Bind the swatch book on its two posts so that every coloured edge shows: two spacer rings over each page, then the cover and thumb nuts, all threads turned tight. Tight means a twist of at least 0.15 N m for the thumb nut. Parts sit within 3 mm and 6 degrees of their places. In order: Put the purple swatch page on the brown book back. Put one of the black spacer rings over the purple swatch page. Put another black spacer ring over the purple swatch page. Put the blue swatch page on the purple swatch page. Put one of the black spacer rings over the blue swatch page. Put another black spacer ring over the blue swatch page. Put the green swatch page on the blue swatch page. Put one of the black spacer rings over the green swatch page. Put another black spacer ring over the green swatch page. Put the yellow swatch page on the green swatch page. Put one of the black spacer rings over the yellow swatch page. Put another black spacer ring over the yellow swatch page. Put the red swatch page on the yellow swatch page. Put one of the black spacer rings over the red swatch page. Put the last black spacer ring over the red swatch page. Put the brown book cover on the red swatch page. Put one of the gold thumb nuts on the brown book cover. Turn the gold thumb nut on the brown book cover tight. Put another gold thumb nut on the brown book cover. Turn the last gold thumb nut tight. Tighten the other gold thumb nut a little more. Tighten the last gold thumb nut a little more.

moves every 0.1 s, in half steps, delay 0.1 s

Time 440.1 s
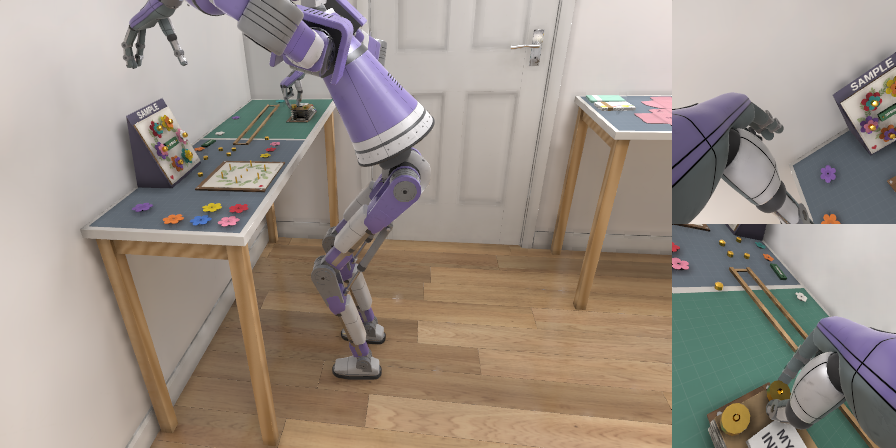C529 R452619729504599491410500457009t516529624i516562626m507545562r490542556e534570711 L397541532500600500598500483096t515512623i521394624m504394625r487393622e471518478

hold
hold
hold
hold
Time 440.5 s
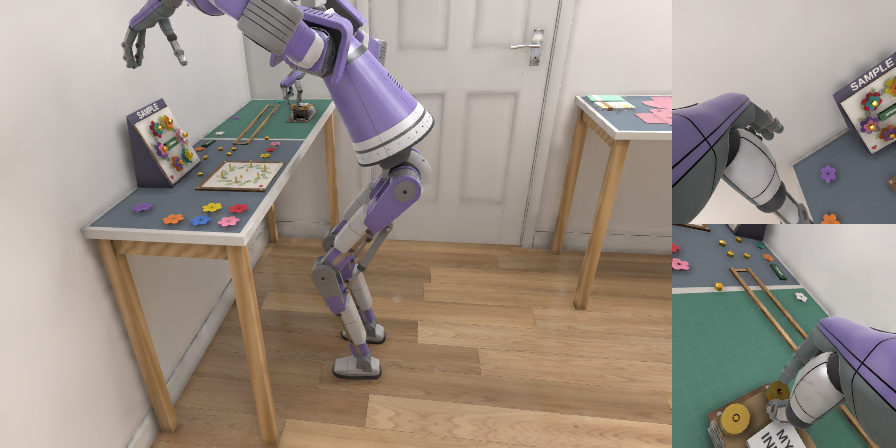C529 R452618729505599491410500457009t516529624i516563626m507545562r490542556e534570711 L397541532500600500598500483096t515512623i521394624m504394625r487393622e471518478

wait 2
Rt501508498i501492498
Rt500502499i500498499
Rt500499500i500501500
Rt500499500i500501500
Rt500498500i500502500
Rt500498500i500502500
Rt500496500i500504500
Rt500498500i500504500m500499504r500499503
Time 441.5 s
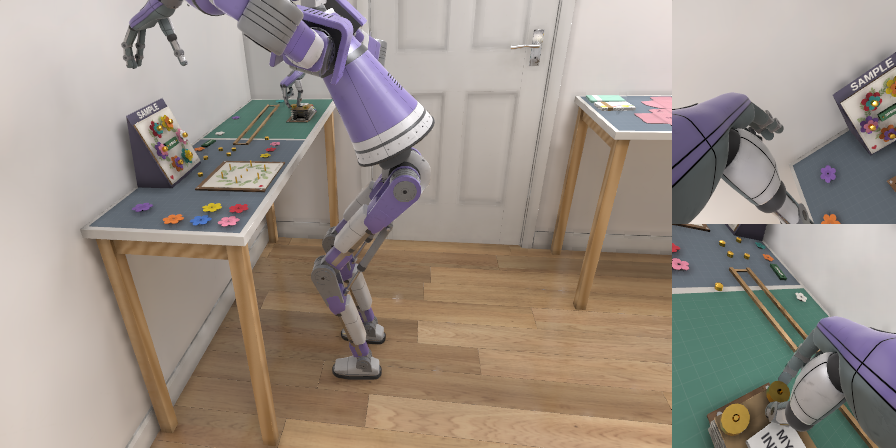C529 R452618729505599491410500457013t516527624i515565626m507545562r490542556e534570711 L397541532500600500598500483096t515512623i521394624m504394625r487393622e471518478

Ri500502500m500499506r500498506
Rt500501500m500500506r500498506
Rm500500506r500499505
Rm500500502r500500504
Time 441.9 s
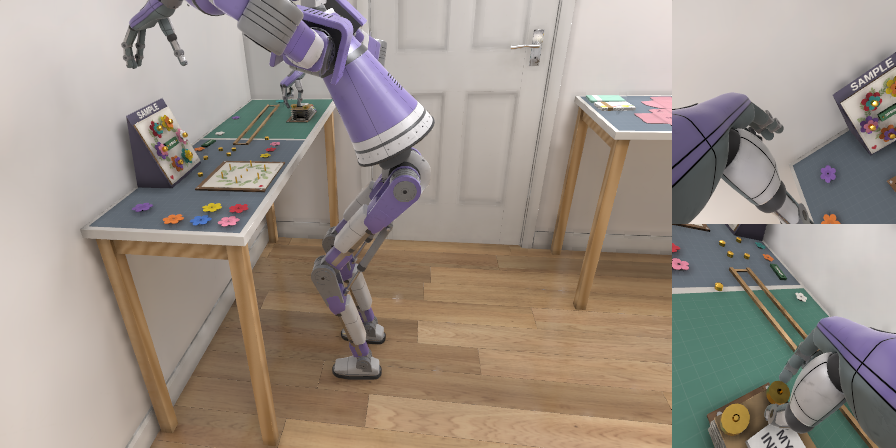C529 R452618729505599491410500457017t516525624i515569626m507544568r490540561e534570711 L397541532500600500598500483096t515512623i521394624m504394625r487393622e471518478

R500498500t499500500m500500502r500500503
R500492498504500502500m500500502r500500502
R500486498508500503500
R502482496514502505500m499500502
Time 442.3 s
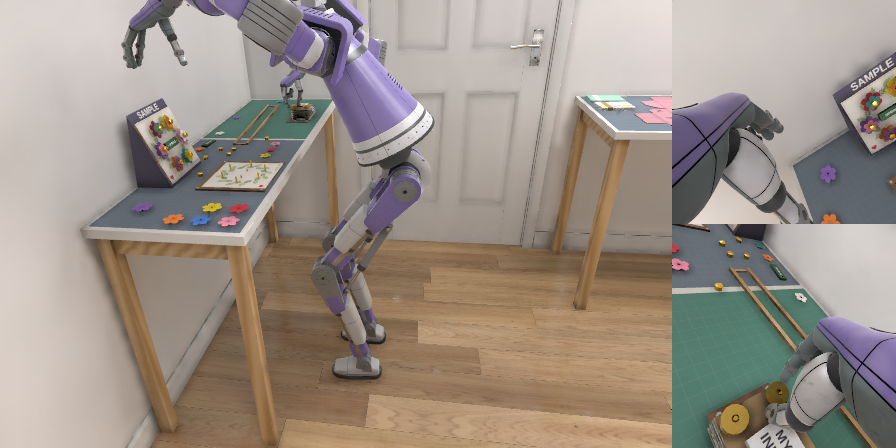C529 R452618729504600492410500457016t515525624i515569626m507544571r490540565e534570711 L397541532500600500598500483096t515512623i521394624m504394625r487393622e471518478

R502484496515502508500m499500502
R500490498510500505500m500500502
R500496500
Rm500500501
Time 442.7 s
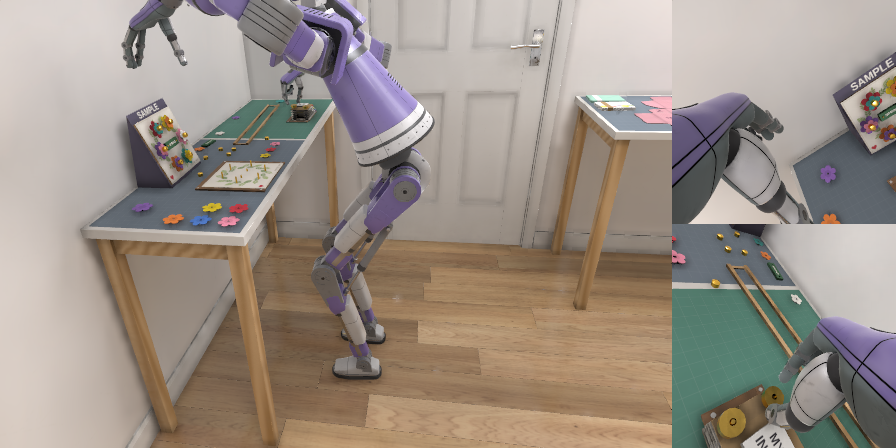C529 R452614729500600500409500458016t515525624i515569626m506544574r490540566e538572708 L397541532500600500598500483096t515512623i521394624m504394625r487393622e471518478

hold
R500500500500490500500t500503500i500495499
R500502500500456500500t500505500i500494499
R498502500500422500500i500494500
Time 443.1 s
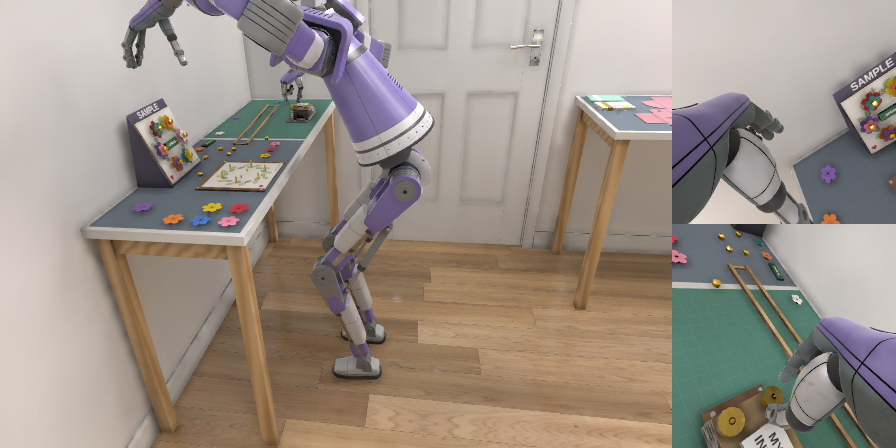C529 R452614729500600500410500455015t515526624i516568626m506544574r490540566e537571709 L397541532500600500598500483096t515512623i521394624m504394625r487393622e471518478

R498500500500406502500t500504500i500496500
R500498498500404502500t500504500i500497500e427442547
R500498498500402500500t500502499i500497499
R500500500500402500500t501506498i501493498m500500498r500500499
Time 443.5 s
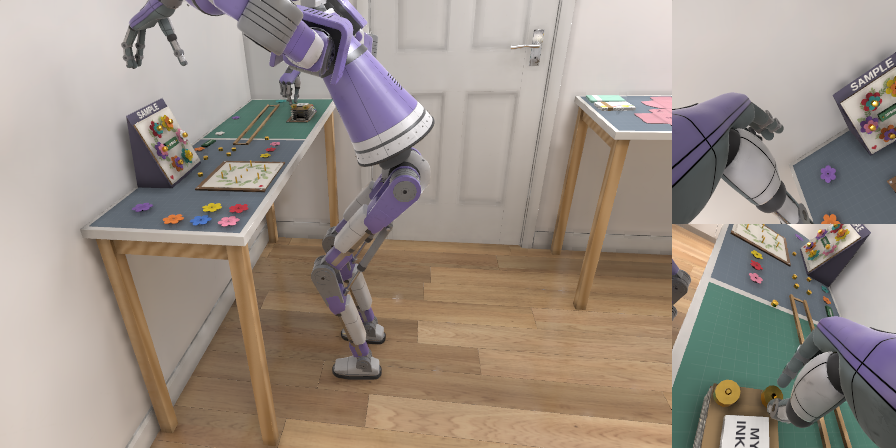C529 R452615729499600500453500412006t515531624i516561625m506544574r490540566e524563717 L397541532500600500598500483096t515512623i521394624m504394625r487393622e471518478

R500500502500402500500t500501500i500499500m500499500r500500501
R502500502502404500500t500504499i500497499m500500499r500500499
R502498500502402500500t500506498i501495498m500500497r500500497e411414509
R500500498500402500500t499499501i499502501m500500501r500500501
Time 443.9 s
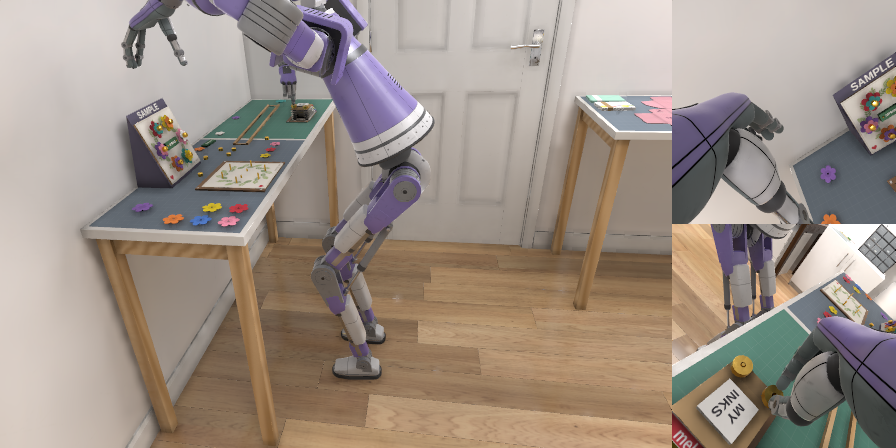C529 R452615729499600500521500402001t516535623i516558624m506543574r490540566e505544724 L397541532500600500598500483096t515512623i521394624m504394625r487393622e471518478

R500500498500402500500t500499501i500501501m500500501r500500501
R500500500500412500500t500502500i500498500m500500499r500501500
R500500500500446500500t500498501i500503501m500500501r500500501
hold
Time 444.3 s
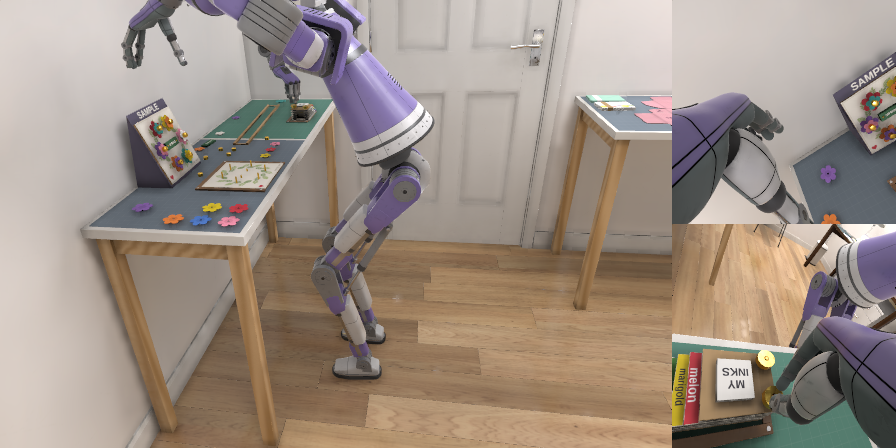C529 R452615729500600500578500438000t515537623i516556624m506543573r490540565e492535723 L397541532500600500598500483096t515512623i521394624m504394625r487393622e471518478

R500500500500498500500
hold
R500502500
R500510500
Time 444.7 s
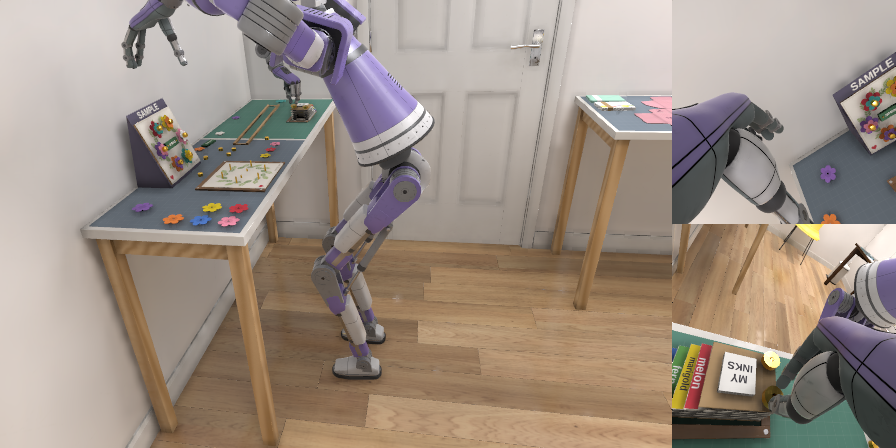C529 R452615729500600500584500445002t515534625i516560626m506543575r490540566e491534723 L397541532500600500598500483096t515512623i521394624m504394625r487393622e471518478

R500516500500510500500
R500510500500548500500
R500506500500588502500t500499500
R500508500500608502500i499500500
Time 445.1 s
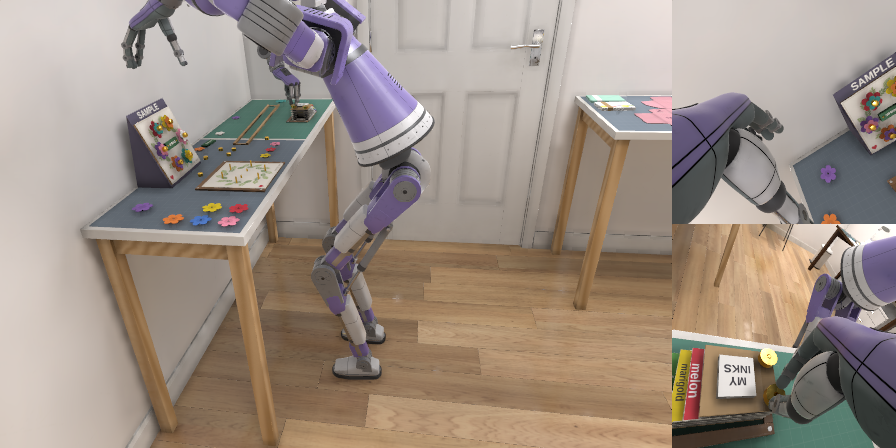C529 R452616728500600500570500428002t515534624i516560626m506543575r490540566e491535723 L397541532500600500598500483096t515512623i521394624m504394625r487393622e471518478

R500508500500612500500
R498508500498614500500
R498508500498614500500t501499500e611616477
R498508500498612500500e604608462
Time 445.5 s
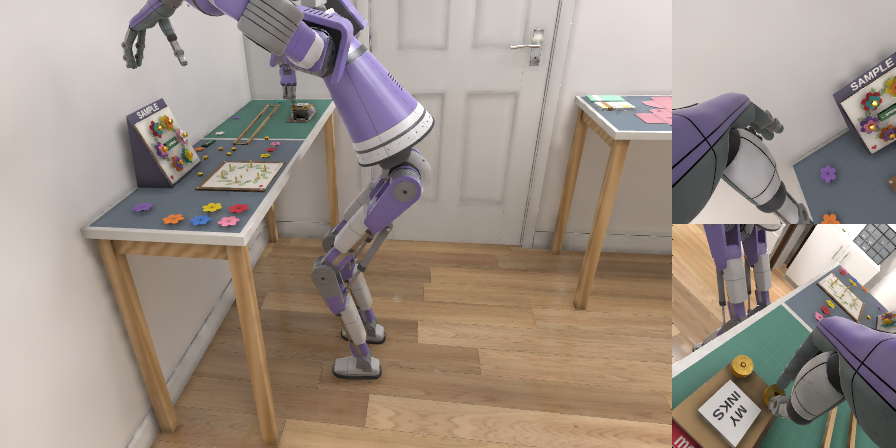C529 R452616728499600500498500400002t515534624i516559625m506543575r490540566e509548723 L397541532500600500598500483096t515512623i521394624m504394625r487393622e471518478

R500508502500614500500i499501500e599592452
R502508502500612500500e594572445
R502508502500614500500i499502500e588554443
R502508502498614500500
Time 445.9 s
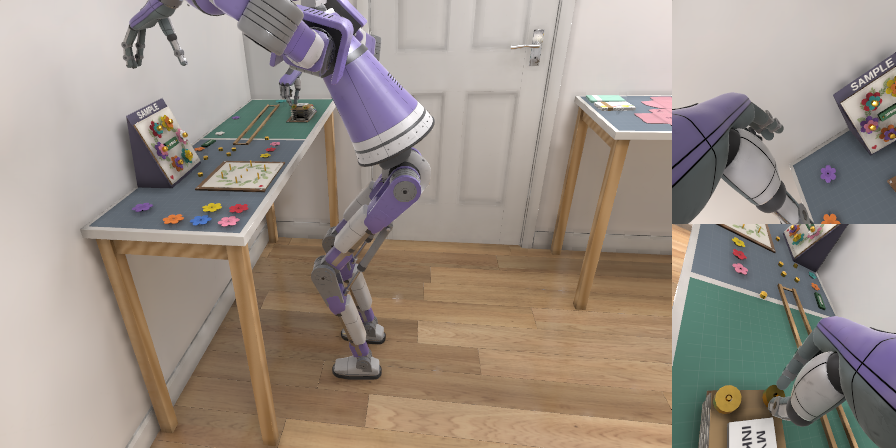C529 R452616729500600501427501431003t515533624i516559625m506543575r490540566e529566715 L397541532500600500598500483096t515512623i521394624m504394625r487393622e471518478

R502508502498612500500
R502508500500610500500i500501500
R502508500500608500500t501505499i500495499m500500498r500500499
R502508498500606502500t502509498i502491498m500500497r500500497e524532464
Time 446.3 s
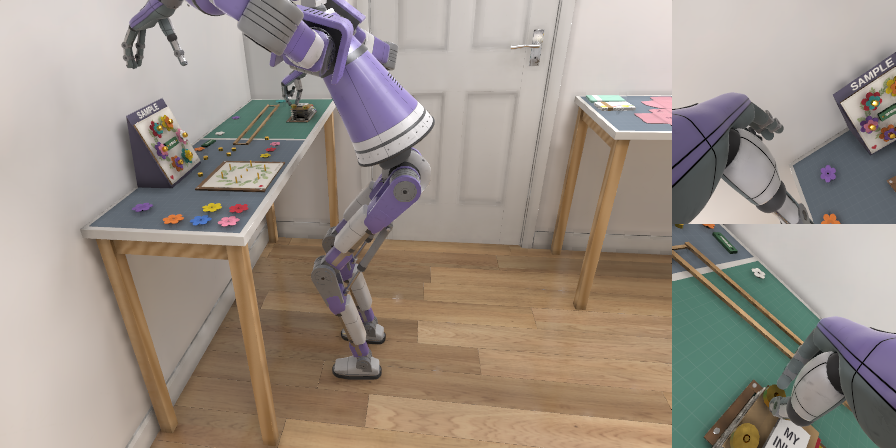C529 R452616729501600501400501504003t514534624i516560625m506543575r490540566e543572704 L397541532500600500598500483096t515512623i521394624m504394625r487393622e471518478

R502508498500606502500t502510497i502490497m500500497e501544474
R502508498500610500500m500500497r500500497e477548488
R502510498498610500500t502506498i500494498m500500497r500500497e455542505
R500510498498610500500t502504499i500496499m500500497
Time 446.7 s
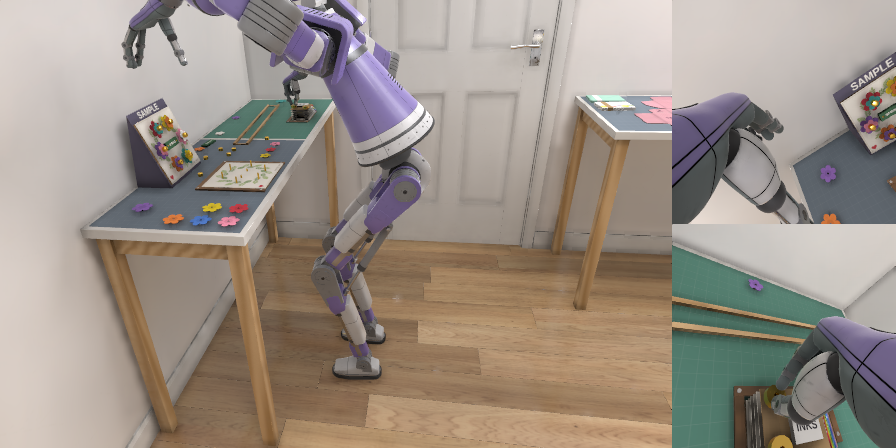C529 R452616729500600501431500572000t513536623i516558625m506544571r490540563e544580700 L397541532500600500598500483096t515512623i521394624m504394625r487393622e471518478

R500508498500608498500t502503499i500497499m500500497r500500497
R500500498500574498500m500500497r500501498
R500492498500524498500t502502500i500498500
R500492498498466500500m500500499
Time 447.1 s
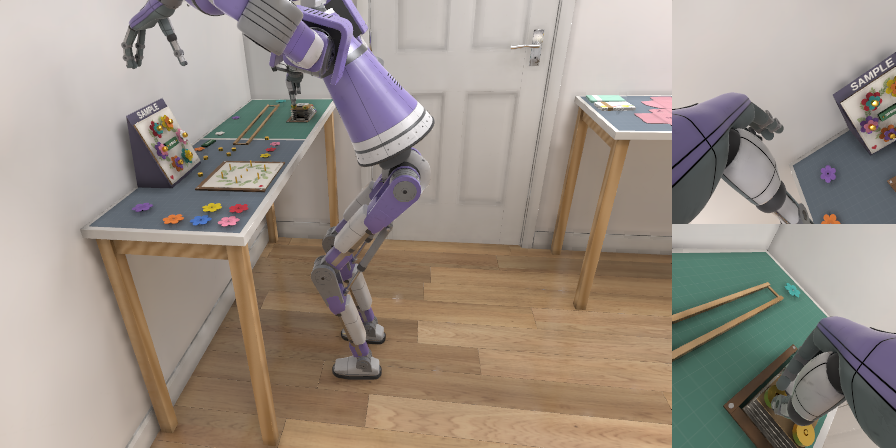C529 R452616729501600500485500599000t513536623i516558625m506544567r490541559e530585705 L397541532500600500598500483096t515512623i521394624m504394625r487393622e471518478

R500494498498418500500t502501500
R502498500500394502500t501496501i500504501m500500507r500499506
R502498502500390502500
R502498502500388502500t500497501r500500506
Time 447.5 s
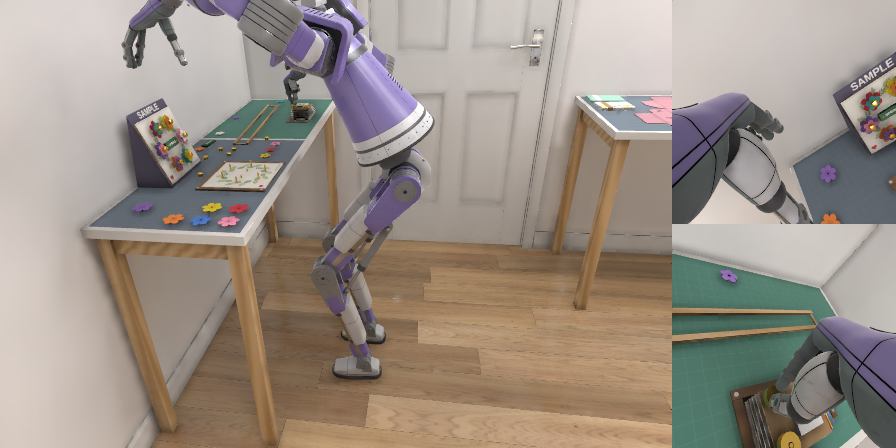C529 R452615729501600500434501575000t515536624i516558625m507543570r490540562e540583701 L397541532500600500598500483096t515512623i521394624m504394625r487393622e471518478

R500498502500388502500m500500502r500500502
R500498502500388504500
R498498502500390504500i499500500
R498500502500390502500
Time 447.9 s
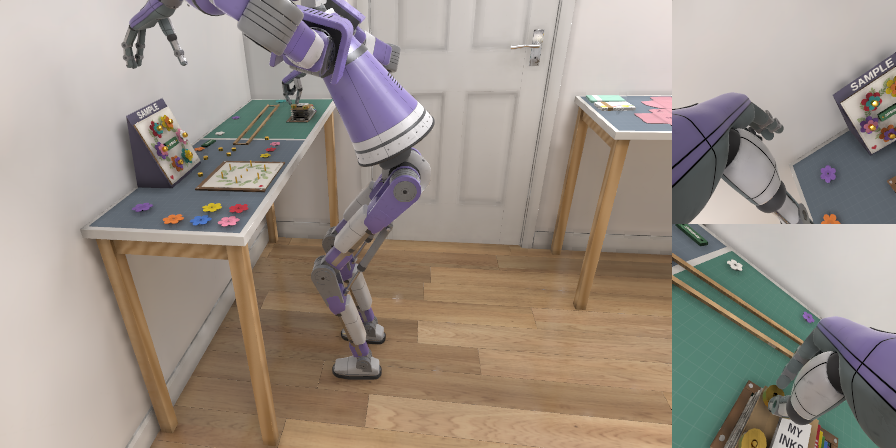C529 R452615729501600500400501504003t515534624i516560626m507543574r490540566e545574702 L397541532500600500598500483096t515512623i521394624m504394625r487393622e471518478

R498500500500388502500
R498500498500388502500
R498498498500386502500
R500498500500388500500
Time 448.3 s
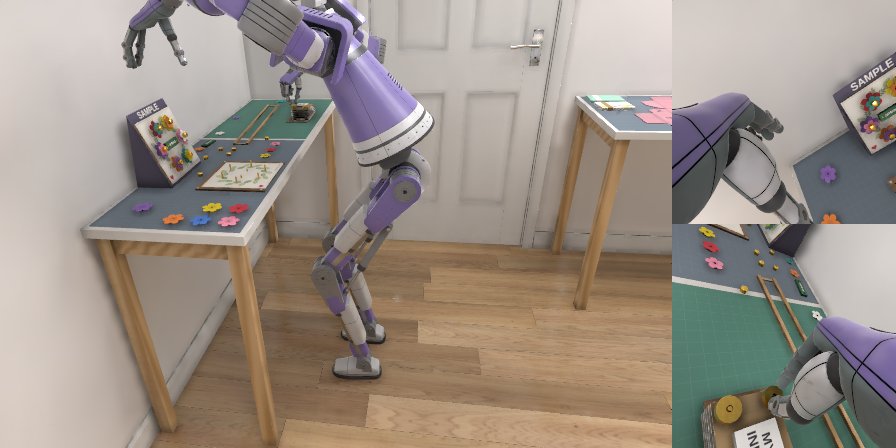C529 R452615729499600500428500430003t515534624i515560626m507543574r490540566e533568712 L397541532500600500598500483096t515512623i521394624m504394625r487393622e471518478

R500500500500388500500e402420550
R500500500502390500500
R500500500502388500500
R502498500500388500500e394400517
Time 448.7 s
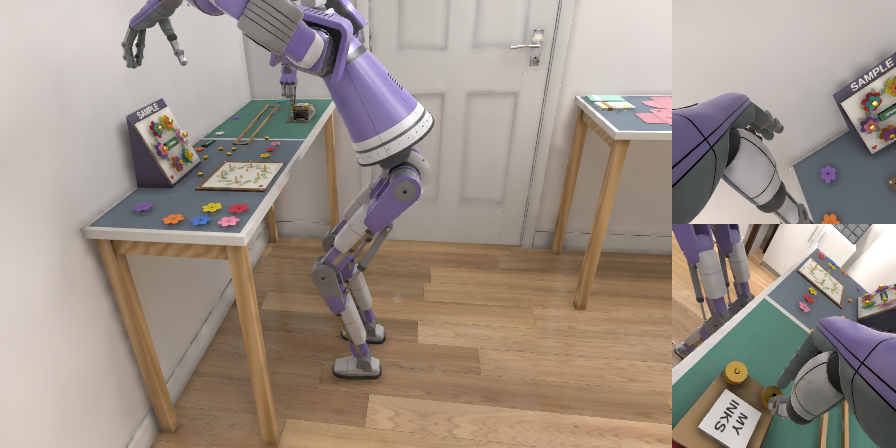C529 R452615728499600500491500400003t515534624i515560626m507543574r490540566e514553722 L397541532500600500598500483096t515512623i521394624m504394625r487393622e471518478

R502498500500388500500
R500500500500390500500
R500500500500394500500
R500500500500430500500
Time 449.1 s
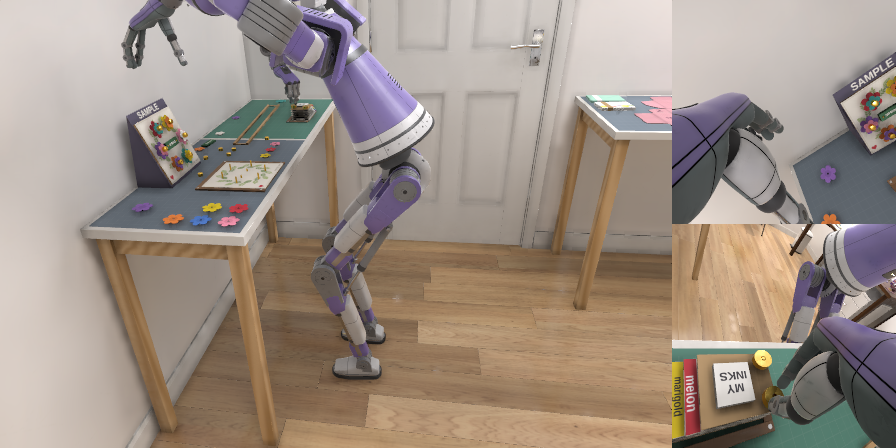C529 R452615729500600500573500431003t515534624i515560626m507543574r490540566e494536723 L397541532500600500598500483096t515512623i521394624m504394625r487393622e471518478

hold
R500500500500496500500
hold
R498502500
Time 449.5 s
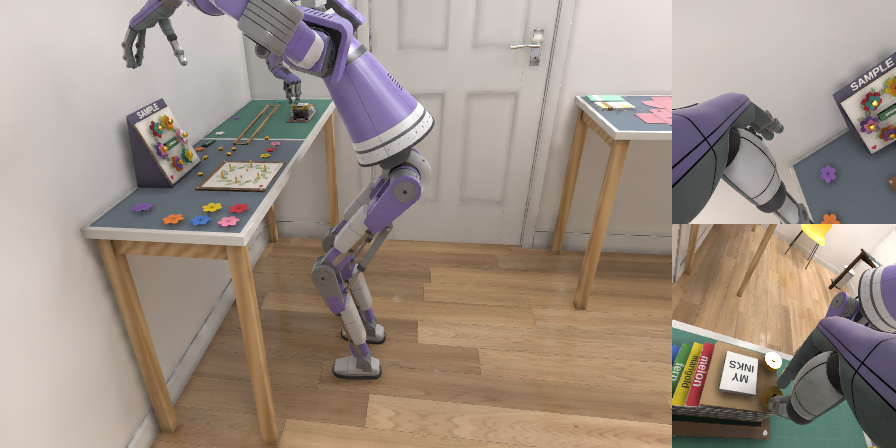C529 R452615729500600500586500449003t515534624i515560626m507543574r490540566e491534723 L397541532500600500598500483096t515512623i521394624m504394625r487393622e471518478

R498508498
R500516498500506500500
R500514500500540500500
R500508500500582502500
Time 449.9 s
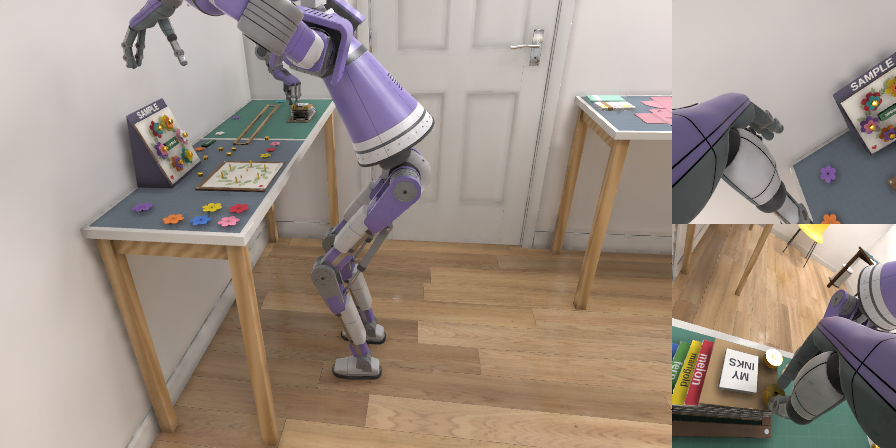C529 R452616728500600500584500445003t515534624i515560626m507543574r490540566e490534723 L397541532500600500598500483096t515512623i521394624m504394625r487393622e471518478

R500508502500606502500
R500508502500612500500
R500508500498610500500
R500508500498612500500t501499500e610598485
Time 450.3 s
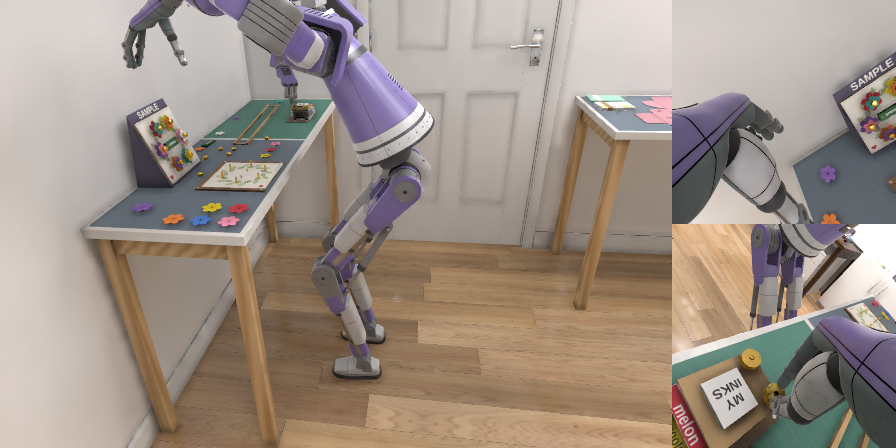C529 R452616728499600501526501403002t514534624i515560626m507543574r490540566e501541724 L397541532500600500598500483096t515512623i521394624m504394625r487393622e471518478

R500508500498614500500
R504508500498612498500
R504508500498614500500t503499501i500499499
R504508500498614500500e594560443
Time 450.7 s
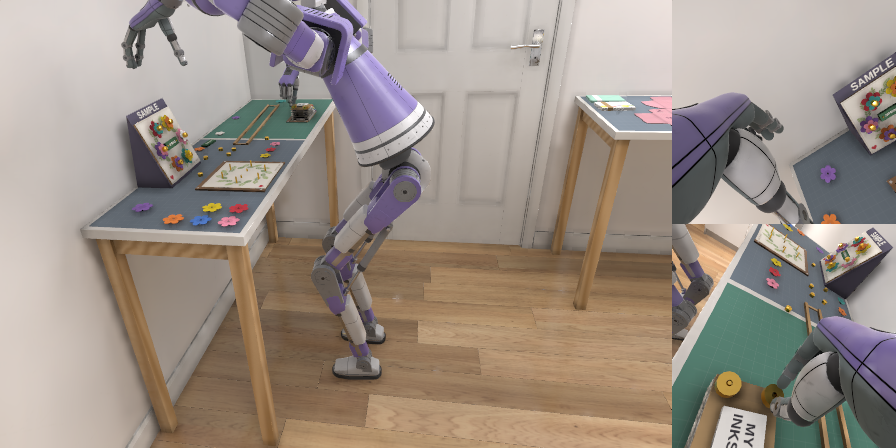C529 R451616728500600501449501414003t513533624i515560626m507543574r490540566e522560719 L397541532500600500598500483096t515512623i521394624m504394625r487393622e471518478

R504508500498612500500t504499501e586538445
R504510500498612500500t505499501e578530444
R504508498500610500500
R504508498500608500500e549526453
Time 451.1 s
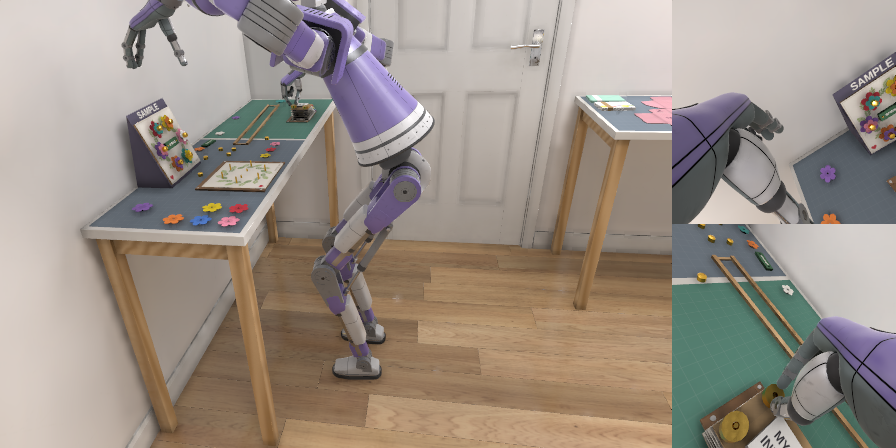C529 R452616729500600501403501477002t513534624i516560625m507543574r490540566e540570708 L397541532500600500598500483096t515512623i521394624m504394625r487393622e471518478

R502510496498606502500t506498501i500500501e528538459
R500510496498604502500e507546469
R500510496498608502500
R500510496500610500500t506497501
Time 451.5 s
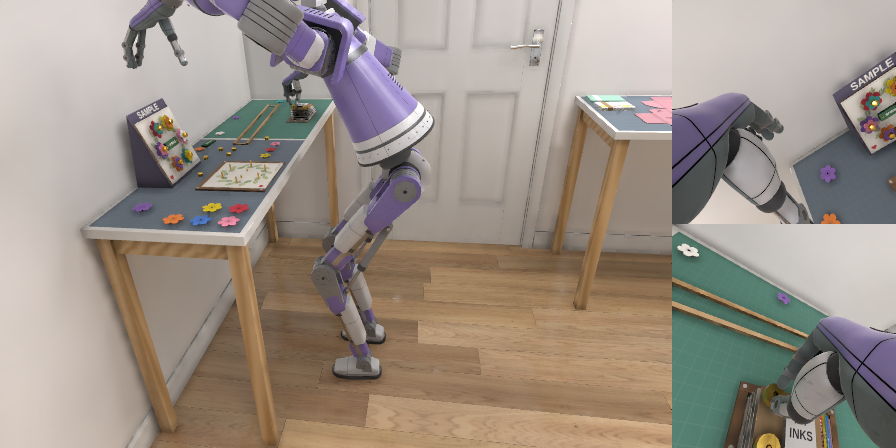C529 R452616729501600501414501550002t514535624i516560626m507543574r490540566e546576700 L397541532500600500598500483096t515512623i521394624m504394625r487393622e471518478

R498510496500612500500
R498510498500610500500t506497501
R498504498500580500500t506497501
R498494498
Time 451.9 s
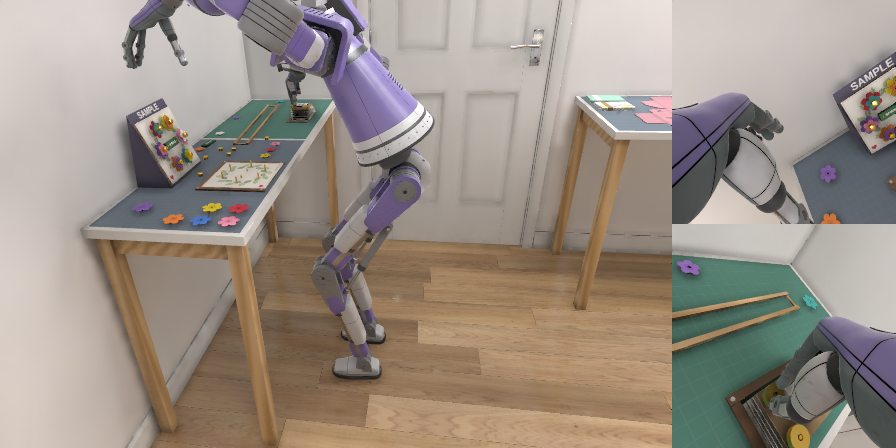C529 R452616729500600500473500596003t515534624i516560626m507543574r490540566e535584703 L397541532500600500598500483096t515512623i521394624m504394625r487393622e471518478

R498492500500478500500i500500499
R500494500500426500500t498500500
R502498500500398500500t496502499
R502500500500392502500t495502499
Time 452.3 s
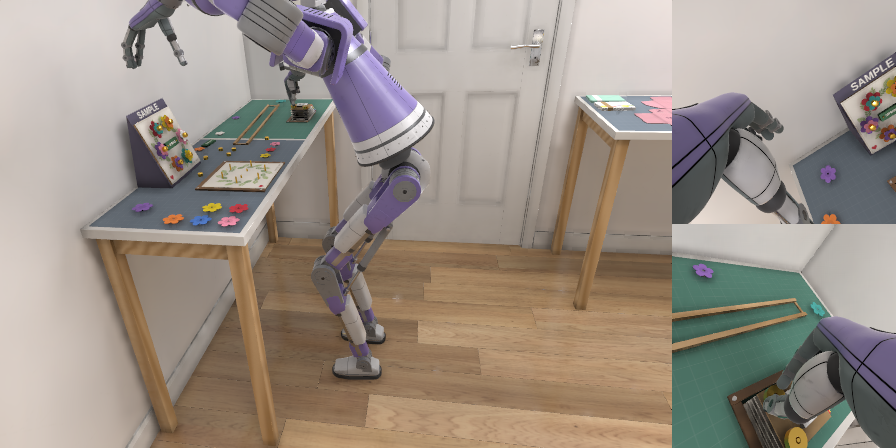C529 R452615729501600500449501586005t519532625i516560625m507543574r490540566e536584702 L397541532500600500598500483096t515512623i521394624m504394625r487393622e471518478

R500500502500390502500e543468488
R500498502500392502500
R500498502500390502500
R498498502500388502500
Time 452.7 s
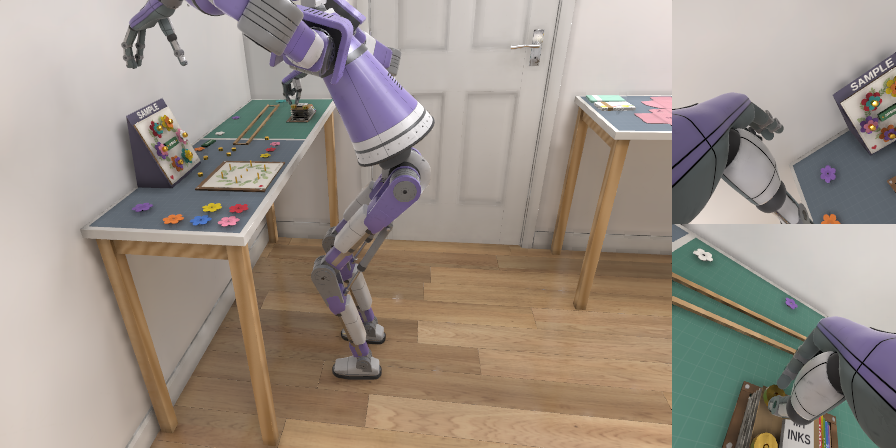C529 R452615728501600501403501525003t515534624i516560625m507543574r490540566e545577700 L397541532500600500598500483096t515512623i521394624m504394625r487393622e471518478

R498498502500390502500
R498500500500392502500
R498500498498390502500
R498500498498388500500
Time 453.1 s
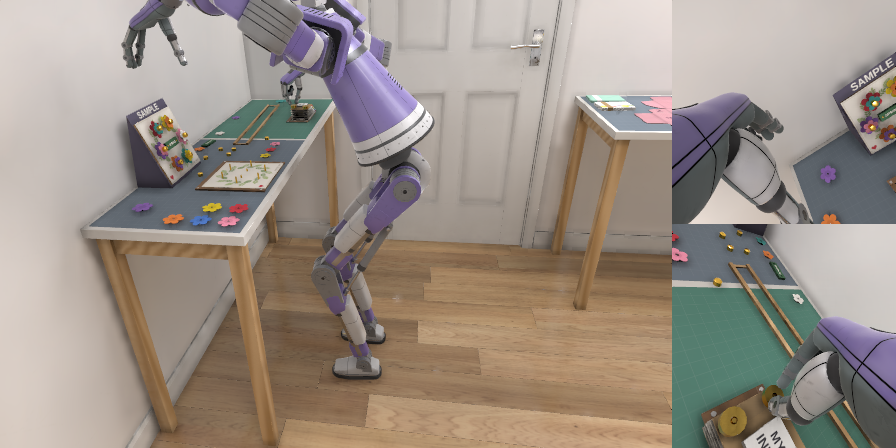C529 R452615729500600501414500448003t515534624i516560625m507543574r490540566e538570709 L397541532500600500598500483096t515512623i521394624m504394625r487393622e471518478

R500500500500388500500
R500500500500390502500
R500498500500390502500
R500498500502390500500
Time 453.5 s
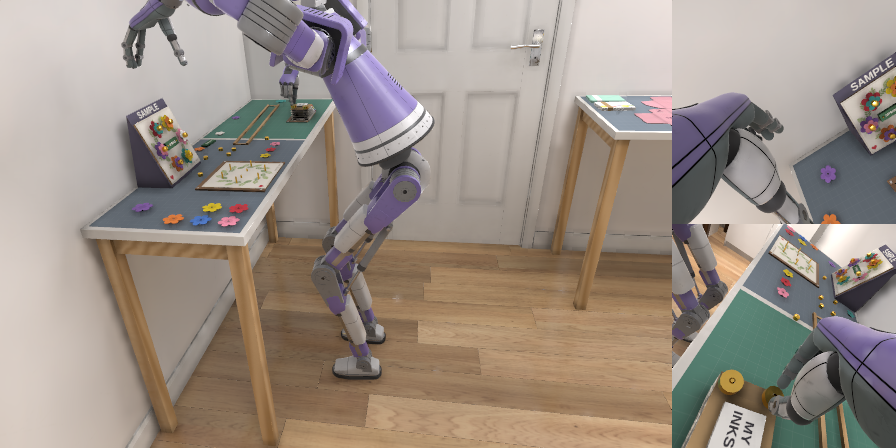C529 R452615728499600499479499402003t515534624i516560625m507543574r490540566e520560720 L397541532500600500598500483096t515512623i521394624m504394625r487393622e471518478

R502500500502392500500e395390519
R502500500502390500500
R500500500500390500500e422446496
R500500500500390500500
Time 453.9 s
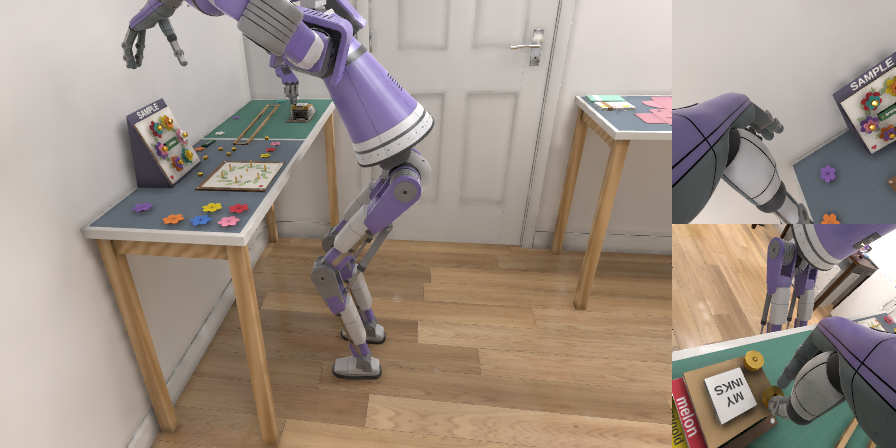C529 R452615728499600500554500416003t515534624i516560625m507543574r490540566e499539724 L397541532500600500598500483096t515512623i521394624m504394625r487393622e471518478

R500502498498420500500
R500500500500464500500
hold
hold
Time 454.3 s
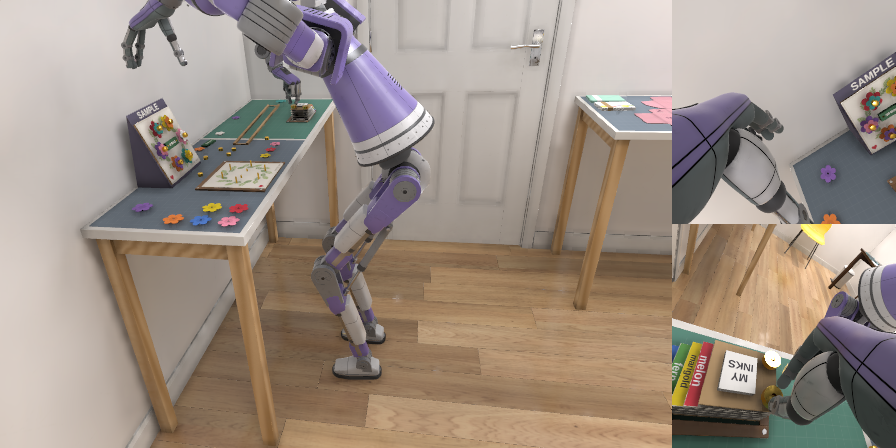C529 R452615728500600500586500449003t515534624i516560625m507543574r490540566e491534723 L397541532500600500598500483096t515512623i521394624m504394625r487393622e471518478

R500510498
R498518498500508500500
R498514500500544500500
R500510500500584500500
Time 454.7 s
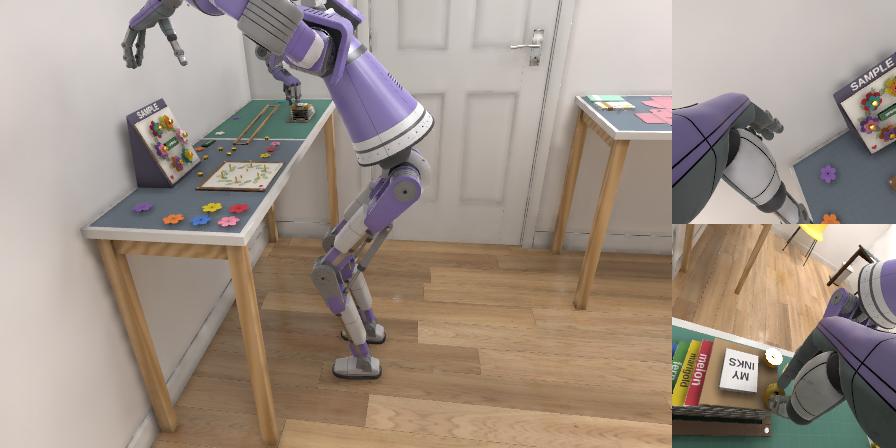C529 R452616728500600500583500444002t515535624i516560625m507543574r490540566e490534723 L397541532500600500598500483096t515512623i521394624m504394625r487393622e471518478

R502510502500608500500
R502508502498614500500t501498501i500500501
R500510500498612500500
R500510498498612500500
